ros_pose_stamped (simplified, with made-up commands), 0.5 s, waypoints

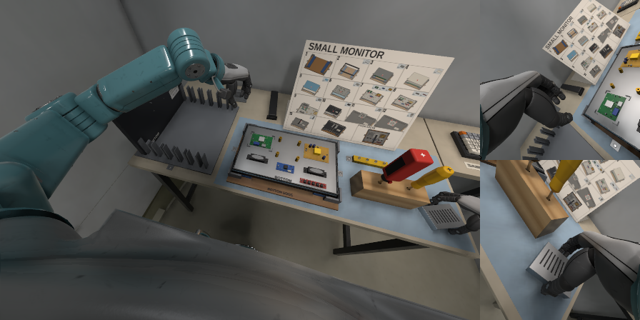R 429 -573 11, 0 0 -100, 93 36 0, 74, tips 15 1 125, 21 89 125, 4 90 125. L 553 138 215, 15 -7 -99, -89 41 -17, 32, tips 15 -23 124, 22 -70 126, 4 -70 125. Base. Head 16 58. Camera 127 18 562, 51 14 -85, 27 -96 0
right_pose: {position: {x: 0.4295, y: -0.5733, z: 0.0112}, orientation: {x: -0.568, y: -0.823, z: 0.000, w: 0.000}}
right_gripper: {position: 0.0738}
right_thumb: {thumb_x: 0.0154, thumb_y: 0.0009, thumb_z: 0.1248}
right_index: {index_x: 0.0207, index_y: 0.0894, index_z: 0.1253}
right_middle: {middle_x: 0.0043, middle_y: 0.0900, middle_z: 0.1253}
left_pose: {position: {x: 0.5526, y: 0.1380, z: 0.2151}, orientation: {x: -0.537, y: 0.839, z: -0.071, w: 0.046}}
left_gripper: {position: 0.0319}
left_thumb: {thumb_x: 0.0149, thumb_y: -0.0231, thumb_z: 0.1244}
left_index: {index_x: 0.0217, index_y: -0.0701, index_z: 0.1260}
left_middle: {middle_x: 0.0039, middle_y: -0.0700, middle_z: 0.1250}
base: {forward: 0.0000, left: 0.0000, turn_left: 0.000}
head: {pan: 0.272, tilt: 1.013}

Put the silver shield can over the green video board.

right_pose: {position: {x: 0.4294, y: -0.5734, z: 0.0112}, orientation: {x: -0.564, y: -0.826, z: 0.000, w: 0.000}}
right_gripper: {position: 0.0546}
right_thumb: {thumb_x: 0.0155, thumb_y: 0.0058, thumb_z: 0.1247}
right_index: {index_x: 0.0207, index_y: 0.0832, index_z: 0.1253}
right_middle: {middle_x: 0.0044, middle_y: 0.0855, middle_z: 0.1254}
left_pose: {position: {x: 0.5534, y: 0.1380, z: 0.2158}, orientation: {x: -0.537, y: 0.839, z: -0.071, w: 0.046}}
left_gripper: {position: 0.0324}
left_thumb: {thumb_x: 0.0151, thumb_y: -0.0225, thumb_z: 0.1245}
left_index: {index_x: 0.0216, index_y: -0.0702, index_z: 0.1259}
base: {forward: 0.0000, left: -0.0001, turn_left: 0.000}
